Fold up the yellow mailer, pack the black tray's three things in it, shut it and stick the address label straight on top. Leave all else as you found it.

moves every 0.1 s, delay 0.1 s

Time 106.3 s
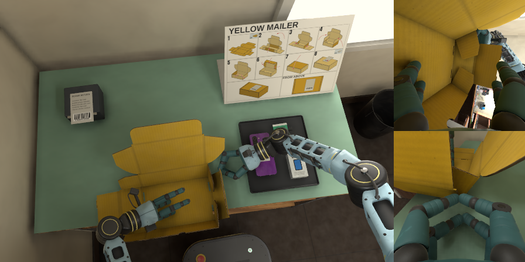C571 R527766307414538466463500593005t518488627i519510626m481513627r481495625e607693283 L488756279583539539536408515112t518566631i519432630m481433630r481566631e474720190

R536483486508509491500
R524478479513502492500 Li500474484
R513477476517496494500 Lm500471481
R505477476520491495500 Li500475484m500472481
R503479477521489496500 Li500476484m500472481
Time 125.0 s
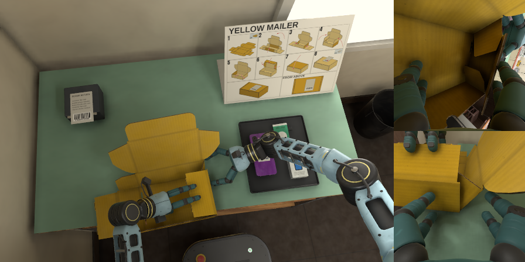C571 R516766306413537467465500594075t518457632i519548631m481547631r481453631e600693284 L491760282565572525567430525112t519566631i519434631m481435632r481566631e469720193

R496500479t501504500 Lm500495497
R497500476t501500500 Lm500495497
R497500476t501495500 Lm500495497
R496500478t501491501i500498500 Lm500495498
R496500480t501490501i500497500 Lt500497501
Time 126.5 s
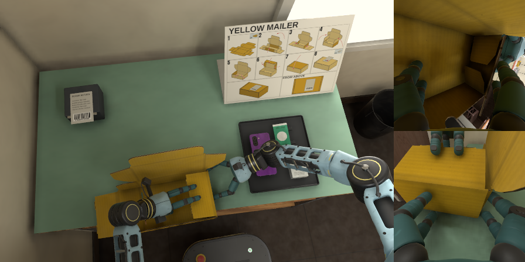C571 R517766296414537466463500593083t519450631i519550631m481547631r481453631e608691284 L491760281565572525567430526112t519566632i519435631m481434631r481566631e469720193

Rt500506501i500489501m500491501r500509501 L505512499499500495500t500498500i500500501m500494498
Rt500510501i500483501m500484500r500516500 L506513500499500498500
Ri500482501r500514500 L506514500497499503500
Rt500507501i500486501m500491500r500506500 L507516500496499507500t500499500
Rt500505500i500490500m500494500r500497500 L506516500496498508500i500499500
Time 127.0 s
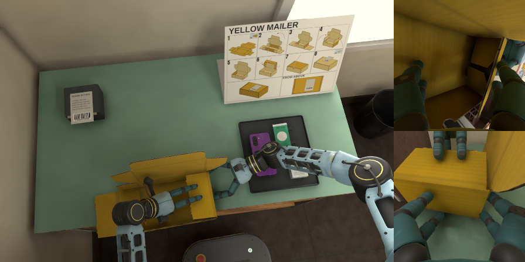C571 R518766296414537466463500593080t519452631i519548631m481543631r481467631e609691284 L492761282560577524571436529112t519566631i519436632m481435632r481566631e469720193

R495502495500501499500t500503500i500495500m500497500r500493500 L505515499497498507500i500498499m500493497
Rt500502500i500497500m500499500r500493500 L504513499499499504500i500497498
Ri500498500r500494500 Li500495498m500491496
Rt500501500i500498500m500500501r500495500 Li500495498
Ri500499500m500501500r500496500
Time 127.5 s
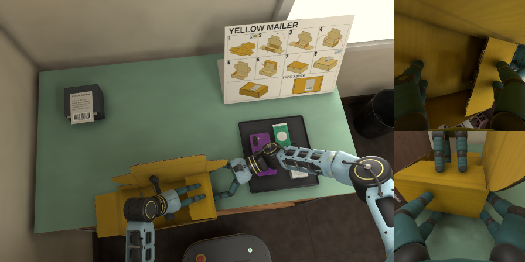C571 R518766295414537466463500593079t519452631i519547631m481544631r481460631e609691284 L493762282549585521578447532112t519565631i519436632m481436632r481567631e469720194

Rr500497500 Li500496498m500491496
Rt500500501 Li500495498m500490496
R498500499500500500500i500499501r500498500
Li500495497
Lm500490495
R498500499
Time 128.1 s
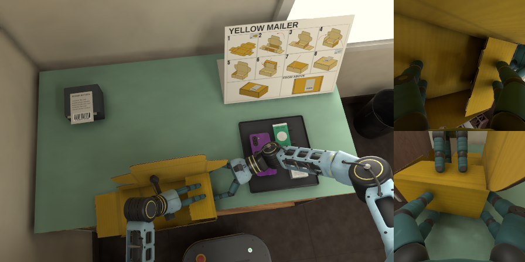C571 R518766295414536465463500593080t519452631i519548631m481545631r481456631e609691284 L493762282549585521578447532112t519565631i519435632m481435632r481567631e469720194

R499500499500500500500 Lm500489495
Lt501500500r500498501
Li500497499m500488495
hold
Lt500500501
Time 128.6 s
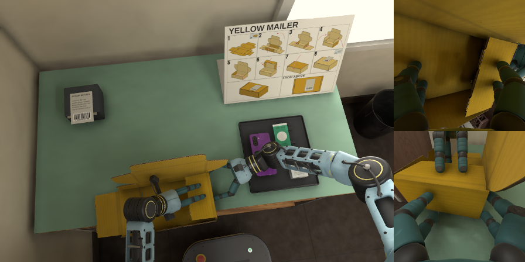C571 R518766295414536465463500593080t519452631i519548632m481545631r481456631e609691284 L493763282549585521578447532112t519566631i519433630m481436631r481567631e469720194

R499500500 Lr500497501
Lt499499500i500498499m500487494
Lt499499500i500498500
hold
L501510497501500498500m500486494
Ri500499500m500502500r500498500 L503512497500501502500
Ri500500499m500503500r500496500 L505514497499502507500t500499500r500497502
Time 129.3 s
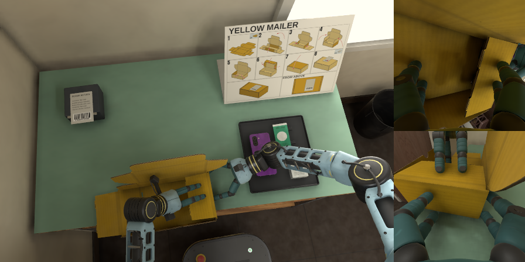C571 R518765295414536465463500593081t519452631i519548632m481545631r481456631e609691284 L493763282548585521579447532112t519566631i519433631m481435632r481567631e469720194

Rm500504500 L508516496499503512500r500496502
R498501498500502500500t500500499 L509517495499504515500i500499500m500485493
R496502497500506499500t500501500 L510517495499505516500i500501500m500484492
R498502496501510499500t500501500 L511517495499506516500t500501500i500502501m500483492
R500502497501516499500 L510515496500505513500m500482491
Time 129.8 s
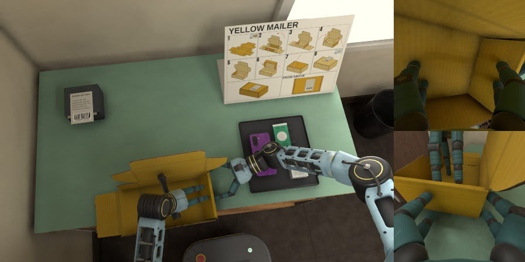C571 R518766296413536467465500594083t519449630i519549631m481549631r481452631e611691284 L495765281532593516589465530112t518565631i519432631m481436632r481562633e470721197

R501502498501520499500 L508513497500504510500r500505498
R502502499500524499500t500503501 Li500501500r500511497
R501502497501523500500t500505502 Lm500496498r500514495
R500503494501521500500t500507502 Lt499504499m500501501r500517495
R499503489501515499500t500509503 Lt499505498m500510505r500519493
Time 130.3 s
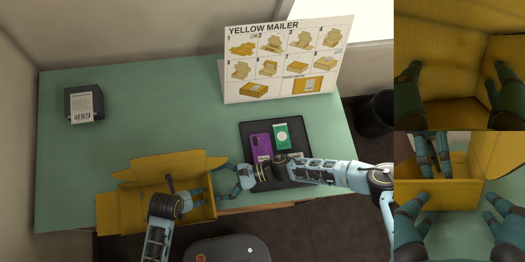C571 R521766296408537487487501599086t518446630i519549631m481549631r481452631e622693280 L496767281524596516592472527112t519563632i519434631m481420624r481553635e470721197

R496503479501506499500 Lm500513506r500522492
R493501473501498499500t500508502 Lt499506498m500514507r500524491
R491498469502492499500 Lt499506498m500515507r500525490
R489491474502490498500t500495501 Lt498506498m500515507r500527489
R489482482502492498500t500486501 Lt498505497m500517506r500528487
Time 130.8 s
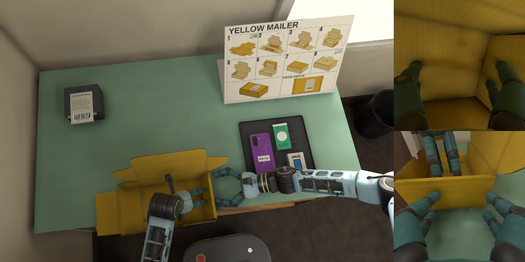C571 R523766290407536491491501600066t519466631i519549631m481549631r481452631e627694276 L496767281523596515593473526112t519565632i519434631m481425627r481556634e470721197

R487476491501495498500t501480501 Lm500518506r500529486
R484473495t501482500 Lm500518506r500530485
R483479496t502486499i500496502 Lt500504498m500518506r500531484
R482488495t502490498i500495502 Lr500532484
R484499495501498500500t501501499i500489502m500494500r500505500 Lt500505499m500514505r500533483
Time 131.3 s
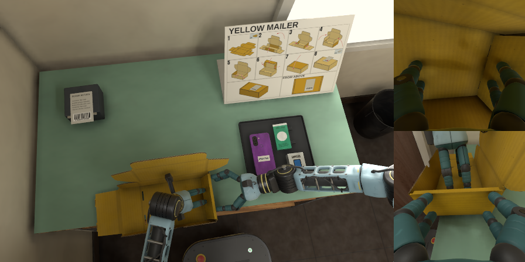C571 R522759286409539486486501599091t518447632i519553629m481549631r481452631e628688280 L495767281522596515593474527112t518565631i519434631m481435631r481559633e470721197

R486505495t500516501i500474502m500480500r500519500 L509509498m500512504r500533482
R488506495t500528500i500457498m500465496r500535496 L508509498m500511504r500533481
R489506496t499531498i500453496m500465493r500535493 L507508498m500510503r500533479
Rt498520498i500463499m500485497r500515497 L507508498m500509503r500534479
R490505494t498506500i500473502m500508502r500492502 L506507498m500508502r500534478
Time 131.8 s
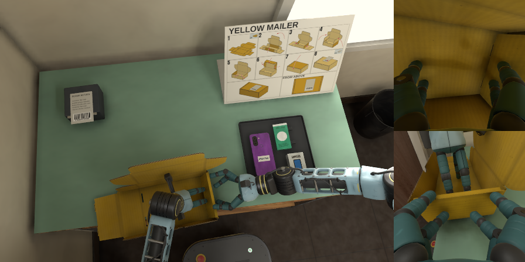C571 R520759287408538489489502599079t521459631i519554629m481520629r481480629e628690279 L495767281521597514593476529112t518567631i519434631m481438632r481562634e470721198

Rt498500500i500479502m500520504r500480504 L506507498t500502499m500506502r500534477
Rt498497501i500483503m500520504r500479504 L505507498t500501499r500534477
Rt498496500i500486503m500516501r500484501 L505506498m500504501r500535476
Rt497494500i500488503m500512500r500488500 L505506498t500499500m500503501r500535476
Rt497494500i500489503m500509500r500492500 Lm500501501r500535476
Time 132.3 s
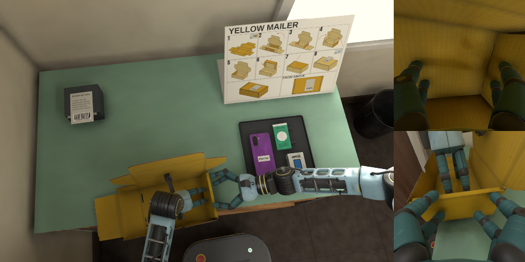C571 R520759287408537489489502599077t521461631i519554629m481537632r481463632e628690279 L494767281520597514593477529112t518569630i519434631m481439633r481564632e470721198

Rt497493500i500490503m500507500r500494500 Lt500498501
Ri500491503r500495500 Lt500498501m500499500r500534476
Rt497493500i500492503m500503500r500495500 Lm500497499
Rm500503500 Lm500496499
R491501494t497492500r500496500 Lm500496499r500535477
